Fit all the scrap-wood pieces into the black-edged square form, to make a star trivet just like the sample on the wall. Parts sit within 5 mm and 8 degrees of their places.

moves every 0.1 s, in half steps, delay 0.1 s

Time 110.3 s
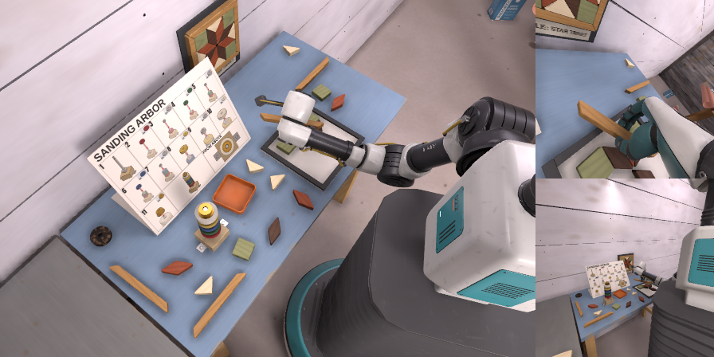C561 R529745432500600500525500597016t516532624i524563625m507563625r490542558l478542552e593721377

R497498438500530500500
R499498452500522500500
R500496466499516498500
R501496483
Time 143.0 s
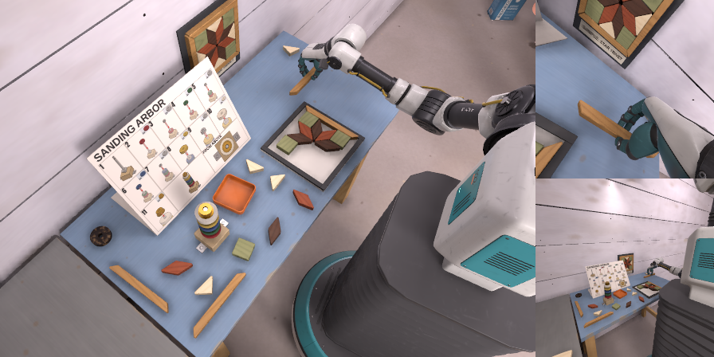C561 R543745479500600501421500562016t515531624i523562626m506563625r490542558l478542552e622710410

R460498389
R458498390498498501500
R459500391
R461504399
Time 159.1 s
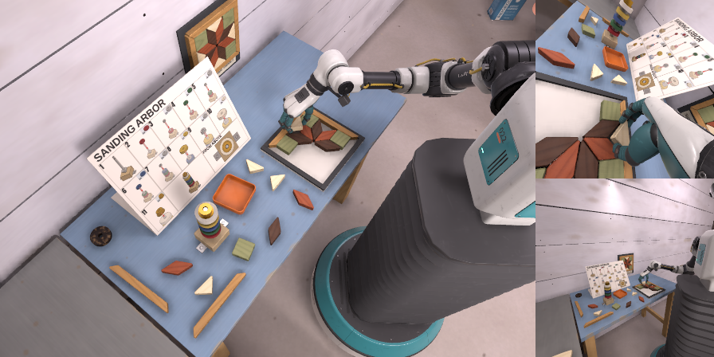C561 R533749434500600500410500456036t515520624i524571625m506572626r490541562l479539556e633708445

R497500499
hold
hold
hold
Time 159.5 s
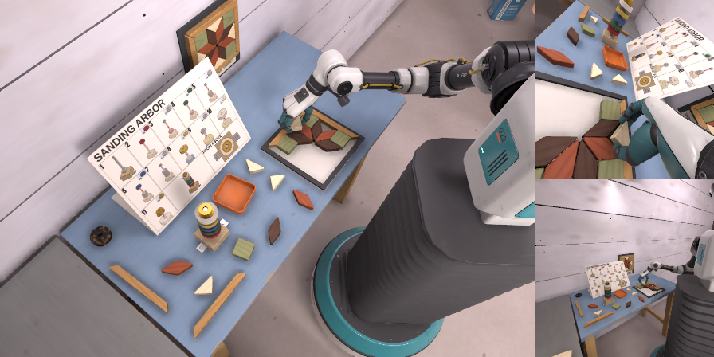C561 R532750435500600500410500456036t515520624i524571625m506572626r490541562l479539556e633708445

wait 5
R499500496500504500500
R499502496500508500500
R499506496500508500500
R501510496
R501512497
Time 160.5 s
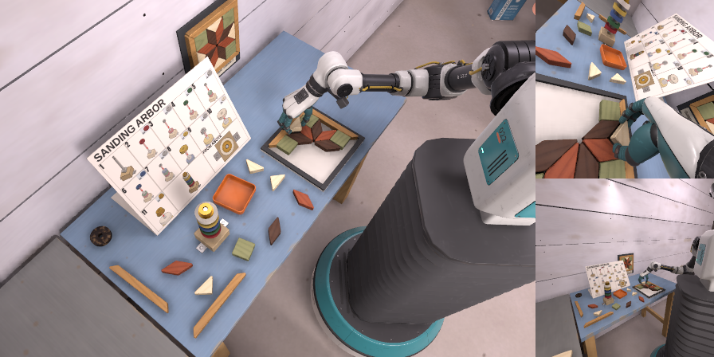C561 R532751434500600500408500460036t515520624i524571625m506572626r490541562l479539556e633710443

R499510498
R499506498t500501500i500501500m500500499r500500501l500500501
Rt500498500i500504500m500503499r500500502l500500502
Rt500496500i500506500m500505500r500499503
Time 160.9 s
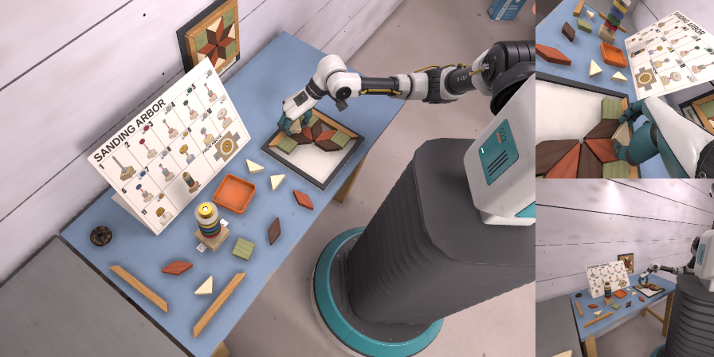C561 R532753434500600500408500460037t515520624i524572625m506573625r490541563l479539557e633711442

Rt500496500i500506500m500505500r500500502l500500502
Rr500500502
Ri500501500l500500501
hold
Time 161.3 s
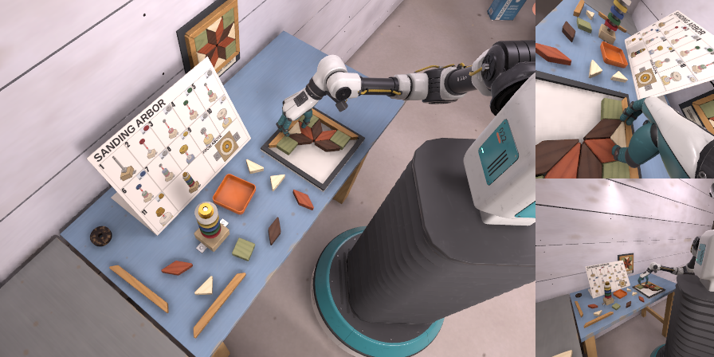C561 R532753434500600500408500460047t515516624i524578625m506578625r490540566l479539559e633711442

hold
R499484498
R499468498t500505500i500495500m500496500
R491452492500498500500
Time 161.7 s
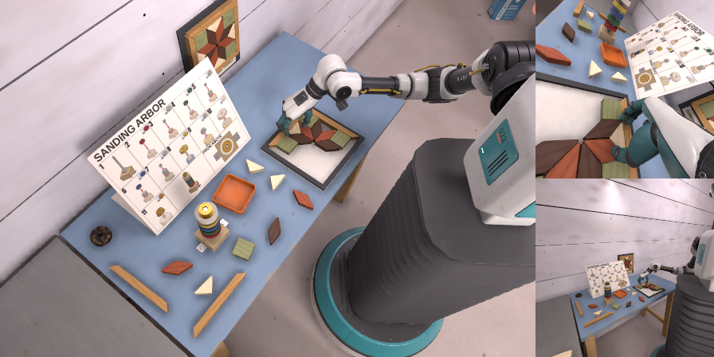C561 R532751434500600500408500460045t515517624i524577625m506577625r490540566l479539559e633710443

R481444485500496500500t500505500i500496500m500496500
R459440471500492500500t500504500i500496500m500496500
R440446458500488500500t500499500i500501500m501500500
R422460447502486499500t500501500i500499500m500499500r500500499l500500499
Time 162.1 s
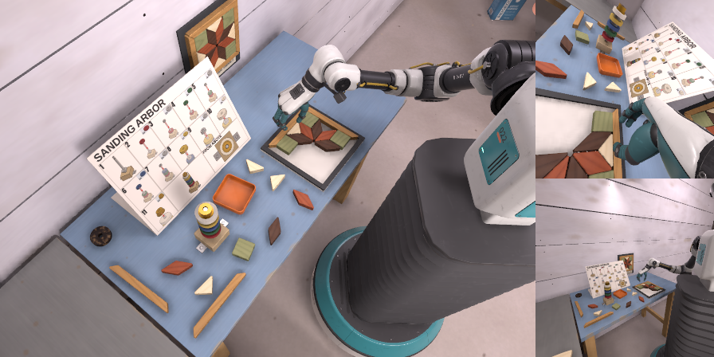C561 R525740430500600500410500455035t515522624i524572625m506573625r490540566l479539559e623712439

R412476442502484499500t500502500i500498500m500498500r499500500l501500500
R406488438500482500500i500499500m500499500r500500499
R406494438500480500500t500502500i500499500m500499500r500500498l500500499
R409496439500482500500t500502500r500499500l500500501
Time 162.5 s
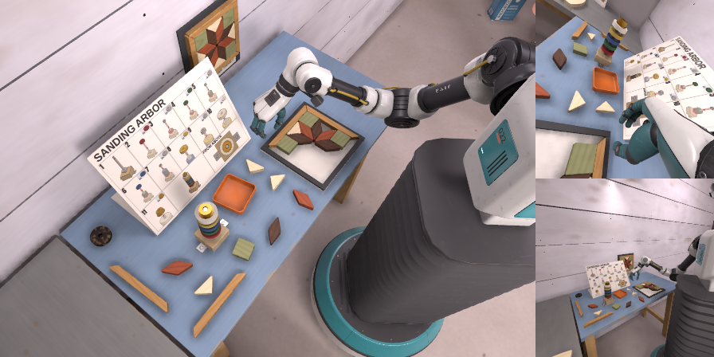C561 R506738418501600500417501445033t515524624i524571625m506572625r490540565l479539559e599714420

R414494442501482502500m500499500r500500499l500500499
R421494444501484502500t500502500r500500501l500500501
R427496448501486502500t500499500
R438496457501488502500
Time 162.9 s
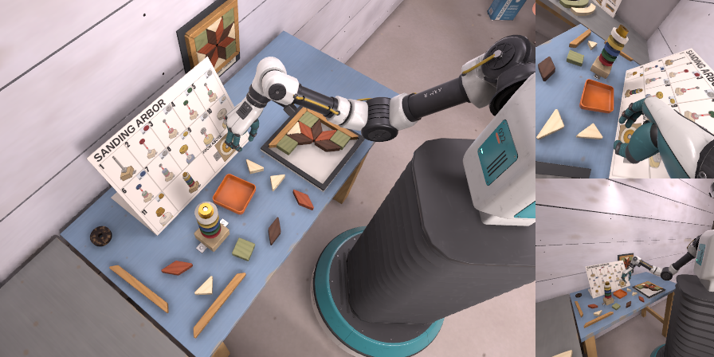C561 R490737407501600500424501436030t515525624i524571625m506571625r490540565l479539559e581707407

R448496464501490502500
R464496474501492502500
R477496482
R491496490500498500500
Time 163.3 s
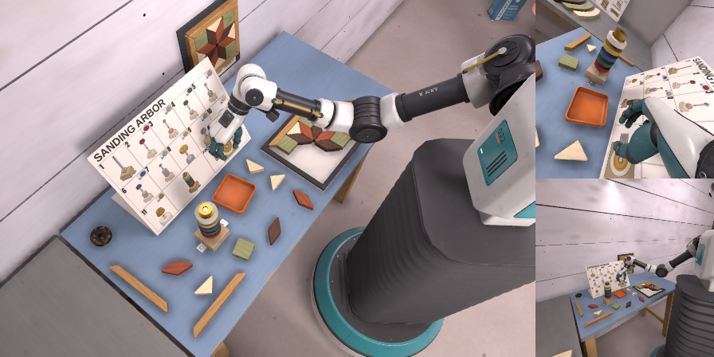C561 R481737402500600500427500431032t515524624i524571625m506571625r490540566l478539560e573700403

R498496494
hold
hold
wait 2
B504504502
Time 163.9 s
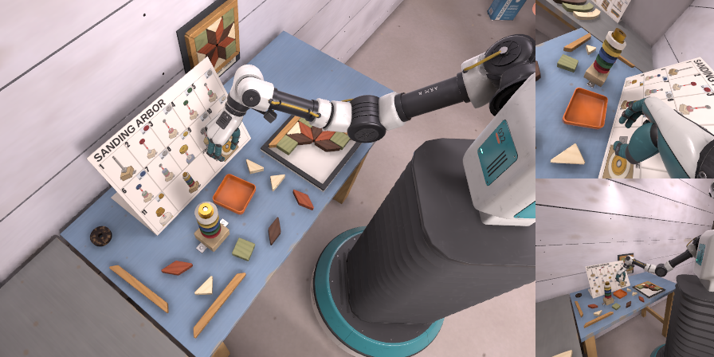C561 R481737401500600500428500431032t515524624i524571625m506571625r490540566l478539560e572699402

B511512507
B519521511
B527530515
B533537519
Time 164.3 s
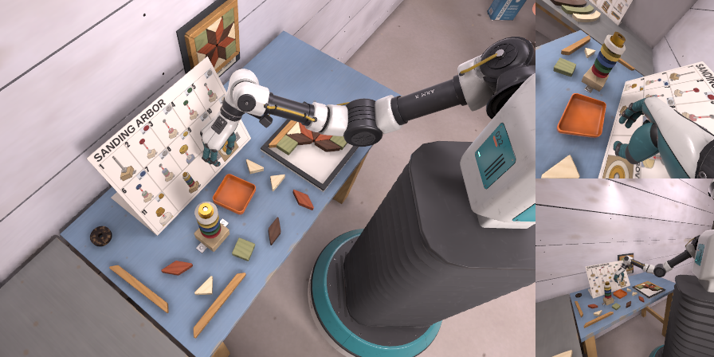C561 R474737392500600500429500429032t515524624i524571625m506571625r490540566l478539560e563699392

B538542522
B541545524
B542547525
B543548525
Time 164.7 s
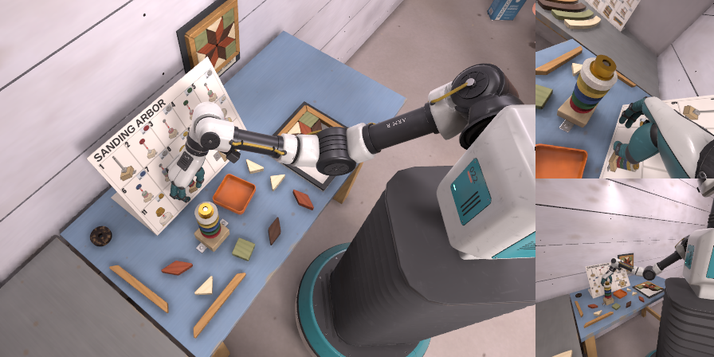C561 R454738362501600500434501425032t515524624i524571625m506571625r490540566l478539560e542699368

B542547524
B540545523
B536540521
B530533518
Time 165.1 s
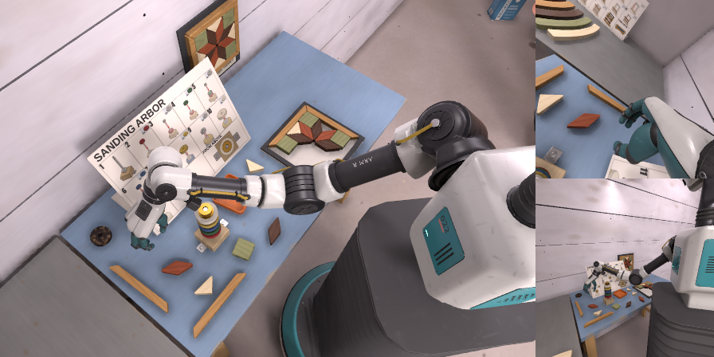C561 R435737329501600500440501420032t515524624i524571625m506571625r490540566l478539560e524700343

B524527514
B516518510
B508509505
hold
